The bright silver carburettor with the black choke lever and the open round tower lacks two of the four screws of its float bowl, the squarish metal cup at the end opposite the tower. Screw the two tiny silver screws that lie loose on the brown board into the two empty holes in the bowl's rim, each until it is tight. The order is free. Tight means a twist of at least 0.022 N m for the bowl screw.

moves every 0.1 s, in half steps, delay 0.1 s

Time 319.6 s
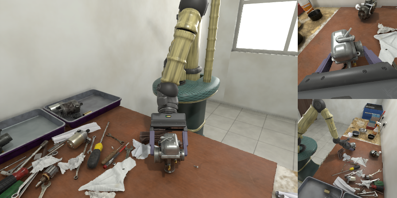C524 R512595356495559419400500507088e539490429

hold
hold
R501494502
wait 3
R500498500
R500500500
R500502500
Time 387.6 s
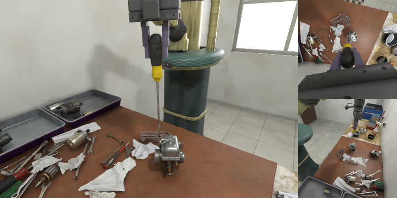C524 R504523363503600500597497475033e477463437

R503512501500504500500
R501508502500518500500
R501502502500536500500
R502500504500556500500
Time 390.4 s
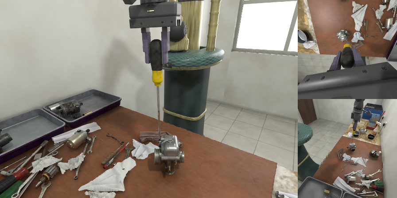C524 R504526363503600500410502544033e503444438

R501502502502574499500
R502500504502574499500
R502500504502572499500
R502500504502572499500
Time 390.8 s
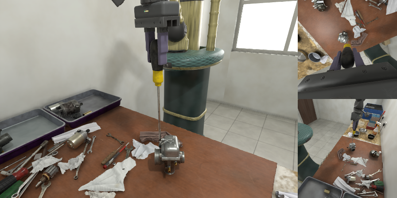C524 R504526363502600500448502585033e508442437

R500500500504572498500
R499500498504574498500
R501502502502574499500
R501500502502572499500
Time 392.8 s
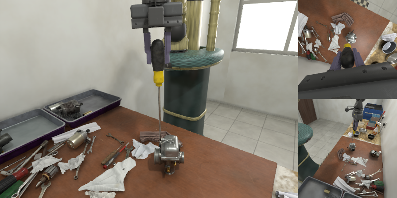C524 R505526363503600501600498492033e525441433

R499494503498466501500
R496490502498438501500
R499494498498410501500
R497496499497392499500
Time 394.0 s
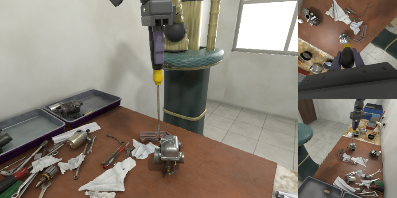C524 R504525363502600500469500595033e511441437

R496498497498386501500
R498500496498386501500
R498498496497386499500
R497498499497386499500
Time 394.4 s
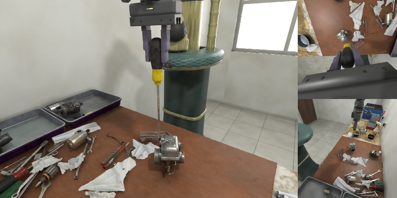C524 R504525362502600500407502537033e505443438

R503500501496386502500e466512503
R504500500496386502500
R504498498498386501500
R501498497497386499500
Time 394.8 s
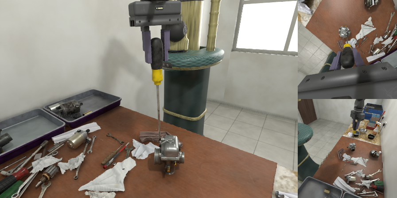C524 R504525362502600500412502453033e497446438

R502500504496386500500
R502498504496384500500
R504496505496384502500
R504498503496386502500e468524498
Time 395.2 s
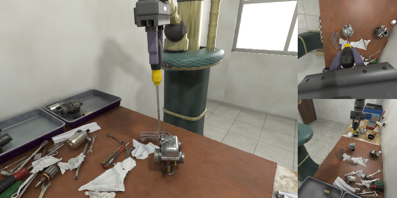C524 R504525362503600500479500402033e491449439

R505502497498386501500
R504500498498386501500
R502498504496386500500
R501498502497396499500
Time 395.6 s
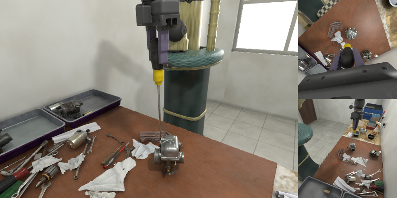C524 R505525362502600500561499421033e485454438

R501498502498420501500
R501500502498448501500
R501498502500476500500
R498498501
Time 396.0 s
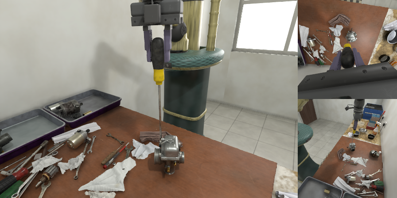C524 R505525363502600500596498472033e481458438

hold
hold
hold
hold
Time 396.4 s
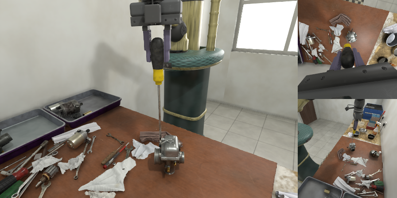C524 R504525362503600500597498474033e481458437

R503500501
R502504499
R499506498500516500500
R498502501500536500500
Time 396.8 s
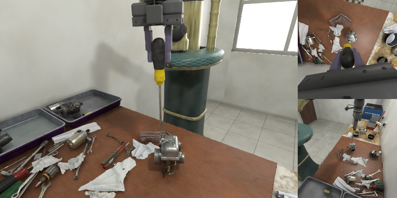C524 R505525362502600500597498474033e482458437

R497500499502554499500
R499500498502566499500
R497500499502572499500
R500500504500574500500
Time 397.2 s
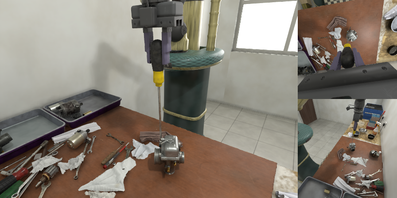C524 R505526362503600500580498440033e484456437

R505500502501572502500
R504500498503574501500
R504500498503572501500
R497500499502572499500
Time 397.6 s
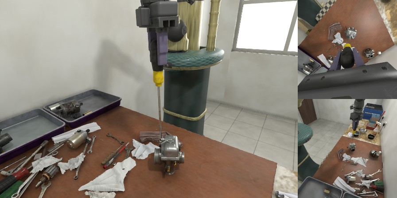C524 R505526363503600500535499406033e488452438

R499500498502572499500
R499500498502572499500
R502500495503572501500
R501500502500574500500
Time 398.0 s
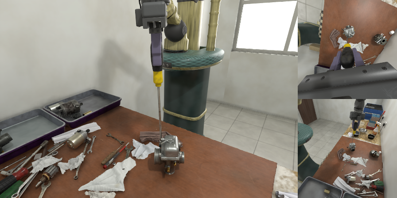C524 R504526362503600500481501402033e493449438

R501500502500574500500
R496500502502574499500
R496500502502574499500
R499502498503572501500
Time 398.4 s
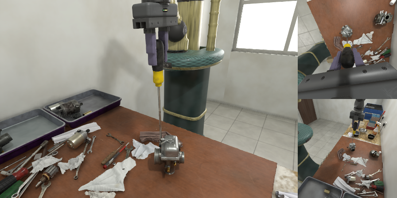C524 R504526362503600500431502428033e497446438

R500500500503572501500
R502500499503572501500
R498500501502572499500
R498502501502574499500
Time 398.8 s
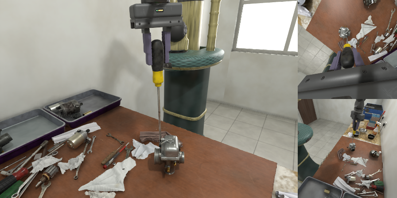C524 R504526362502600500403502475033e502444437

R498500501502574499500
R500500500503574501500
R506500504501572502500
R501500502502572499500
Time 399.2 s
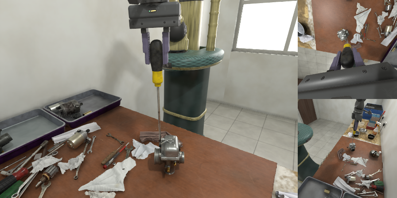C524 R504526362502600500405502530033e507443437

R495500504501574497500
R496500502502574499500
R501498502503574501500
R501500502503572501500
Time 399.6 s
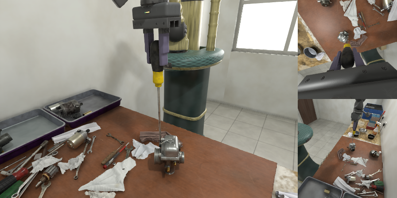C524 R504526363503600499436502577033e511442437

R501502502503572501500
R504500503503572501500
R502500504502572499500
R502500499504572498500
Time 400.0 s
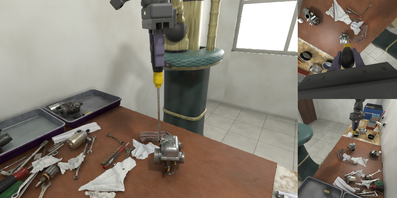C524 R504527363502600500486501599033e515441436

R502500499504574498500
R503502501502574499500
R501502502502572499500
R503500501502572499500
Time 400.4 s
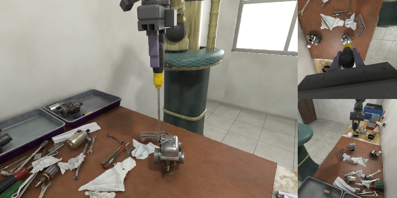C524 R504527363502600500541499591033e520441435

R503502501502572499500
R503502501502574499500
R504500503502574499500
R502500504502572499500
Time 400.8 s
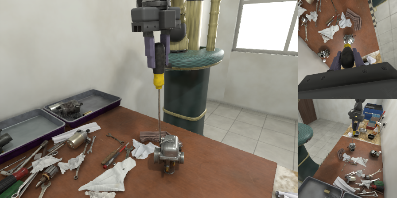C524 R505528362502600500579498562033e524441434

R501500502502572499500
R501502497504568498500
R504502498502556499500
R503500501500528500500
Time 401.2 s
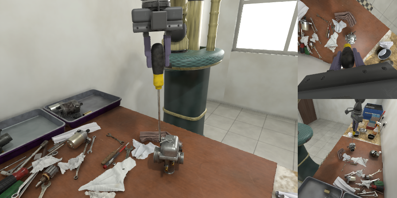C524 R504528363503600500600497504033e528442432

R503498501500508500500
hold
hold
R498486501499478498500
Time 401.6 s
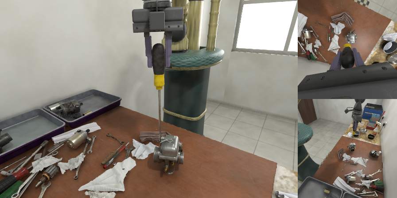C524 R505528363502600500600498491033e529442432

R496474500499452498500
R493478503497426499500
R495492503497404499500
R500498500498394501500
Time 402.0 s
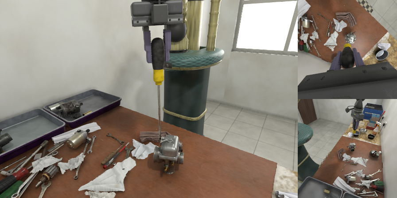C524 R504525363503600500597497524033e526441434

R504498503496394502500
R497498504496394500500
R491500500497394499500
R495500498498394501500
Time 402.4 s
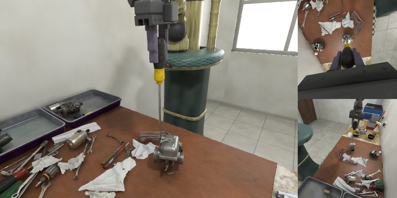C524 R505524363503600500549499587033e521440435

R501498502496394502500
R504496503496394502500
R499498498498394501500
R499500498498392501500
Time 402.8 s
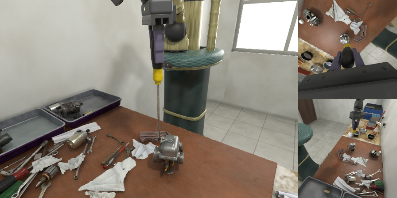C524 R504524363502600499471501596033e516440437

R497500499497392499500e465504506
R498496501497394499500
R504498500496392502500
R506502499496392502500
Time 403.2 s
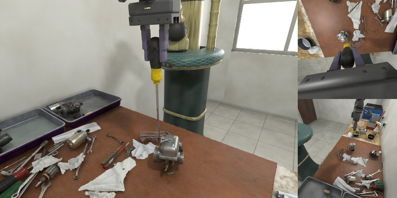C524 R503524363503600500411503545033e509442437

R505498497498392501500
R502498499498394501500
R497500499497394499500
R499498498497392499500e466514503
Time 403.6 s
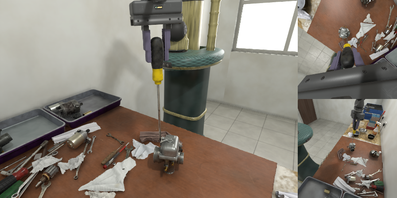C524 R504525362502600500406502465033e504443438

R505498502496392502500
R502500504496394502500
R502498499498394501500
R500498500498394501500
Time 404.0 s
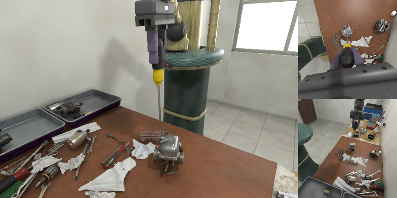C524 R504525362502600500462500408033e497446438

R498500501497394499500
R501498502497392499500e466520503
R504498505496394502500
R504500503496394502500
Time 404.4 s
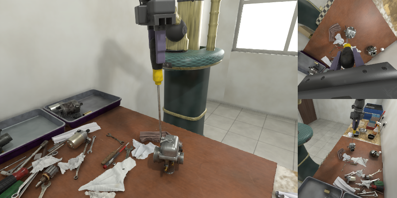C524 R504524362503600500541499409033e491450438

R500500500497398499500
R497498504497416499500
R501498502498440501500
R500498500500468500500
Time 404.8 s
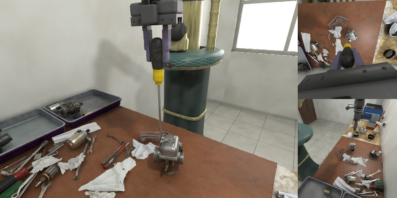C524 R504525362503600500592497460033e485453438

R502500499500490500500
hold
hold
hold
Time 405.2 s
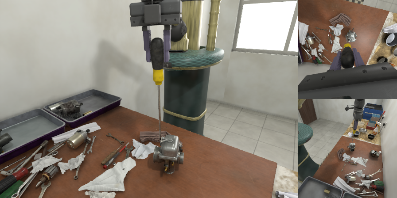C524 R504525363503600500597497474033e485454438

R504500505
R507502510
R506502508
R502504504
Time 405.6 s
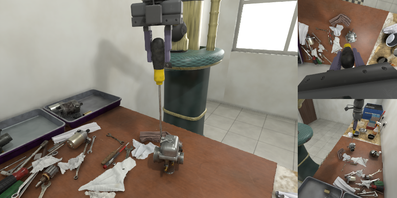C524 R505525364503600500597497474033e485454439

R500504500
hold
R504500503
hold
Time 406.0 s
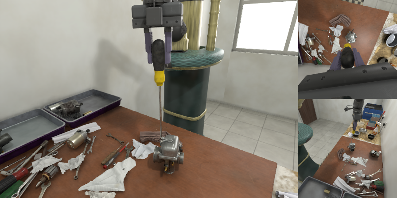C524 R506526364502600500597498474033e485454439

hold
hold
R497500499
hold
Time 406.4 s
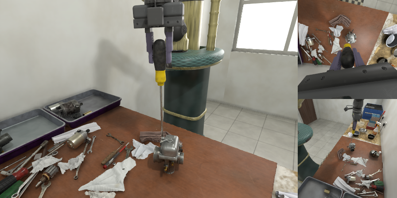C524 R506526364503600500597497474033e485454439

hold
hold
R503500501
hold
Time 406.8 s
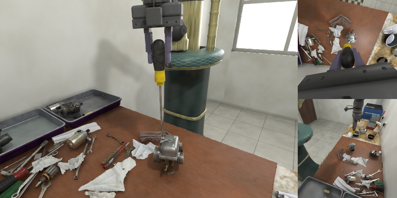C524 R505526364503600500596497474033e484454439

hold
hold
R497500499
hold
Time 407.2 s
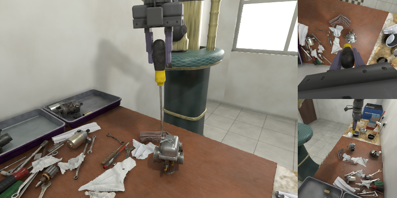C524 R506526364503600500596497474033e484454439

hold
hold
R501500497501516502500
R501500497501536502500
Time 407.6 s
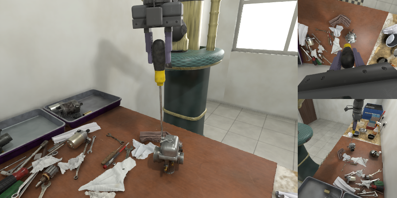C524 R505526364503600500596497472033e484454439

R501500497501554502500
R498500501500566500500
R498500501500570500500
R502500499501572502500
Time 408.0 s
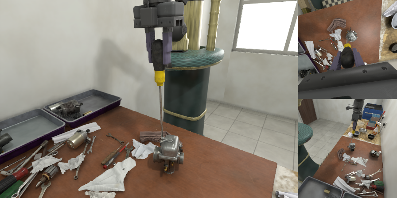C524 R505526364503600500576498435033e487451439

R500500496503574501500
R498500496502572499500
R500500500500572500500
R500500500500572500500
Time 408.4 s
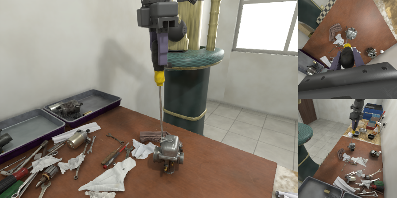C524 R505526363503600501529500404033e492449438

R500500500500572500500
R498500496502572499500
R499500498502574499500
R497500499502574499500
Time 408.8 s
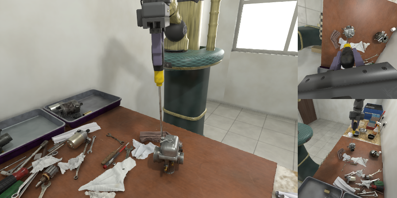C524 R505526363503600500474501403033e497446438

R501500502500570500500
R499500503500564500500
R503500501501540502500
R504500498
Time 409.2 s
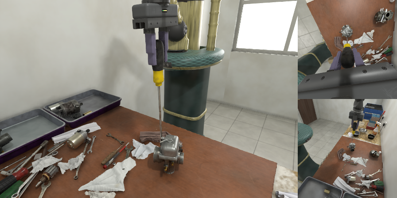C524 R504526364503600499431502428033e501444439

R504498498
hold
hold
R498494501
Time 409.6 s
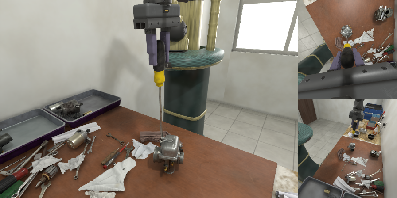C524 R505526363502600500429501429033e502444438

R499490503
R498490505
R497492508
R497496508
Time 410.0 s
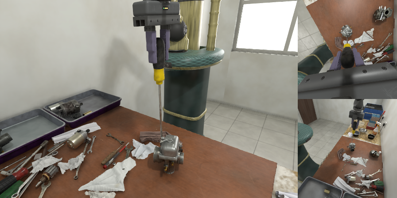C524 R505525364502600500429501429033e502443439

R497498508
hold
hold
R501500502
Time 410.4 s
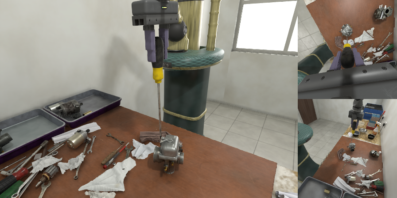C524 R504524365502600500429501429033e502442440

R504498503
hold
R500500500
R497504499
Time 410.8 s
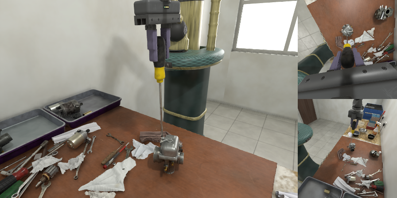C524 R505524365502600500430501429033e502442440

R500504500
R501504502
R500504500
R500502500500502500500
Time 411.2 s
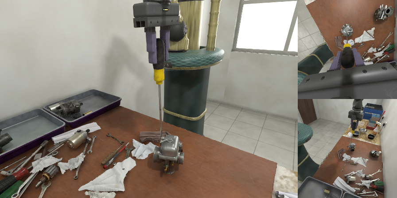C524 R505526365502600500429501429033e502442440

R503502501500516500500
R502500499502534499500
R503502501502554499500
R503500501502568499500
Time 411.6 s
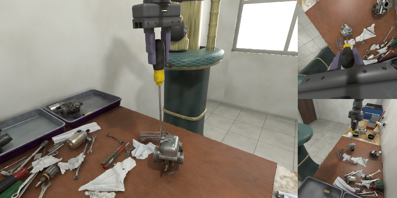C524 R505526365503600500418502443033e503442439

R504500505500572500500
R503500505500574500500
R499500503502574499500
R499500498504572498500
